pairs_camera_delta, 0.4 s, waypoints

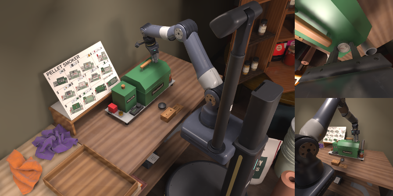R 46 -256 1843, 21 68 71, -38 -61 70, 38. Base. Camera 1278, -1 -75 -66

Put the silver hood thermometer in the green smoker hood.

position x=+0 y=+3 z=+2 rotation rx=+0.4 ry=+0.1 rz=+0.5 grip=-10 | base forward=+0 left=+0 turn_left=+0.0
